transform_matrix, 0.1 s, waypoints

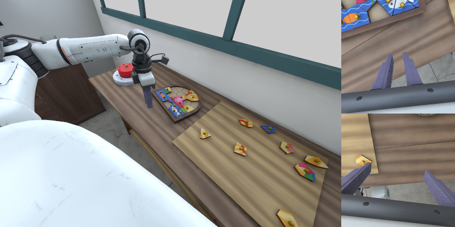R 321 -365 184, 0 0 -100, -42 -91 0, 128. L 430 382 99, 0 0 -100, -53 -85 0, 24. Base. Head 36 47. Camera 136 47 495, 55 40 -73, 58 -81 0
right matrix: 0.906 -0.424 -0.002 0.321 -0.424 -0.906 -0.001 -0.365 -0.001 0.001 -1.000 0.184; gripper: 0.128
left matrix: 0.847 -0.532 -0.003 0.430 -0.532 -0.847 -0.001 0.382 -0.002 0.002 -1.000 0.099; gripper: 0.024
base: 0.000 0.000 0.000
head: 0.621 0.822

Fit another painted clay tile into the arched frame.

right matrix: 0.912 -0.410 -0.001 0.320 -0.410 -0.912 0.000 -0.365 -0.001 0.001 -1.000 0.185
left matrix: 0.846 -0.533 -0.005 0.429 -0.533 -0.846 0.000 0.381 -0.004 0.003 -1.000 0.100
base: 0.000 0.000 -0.080
head: 0.607 0.822
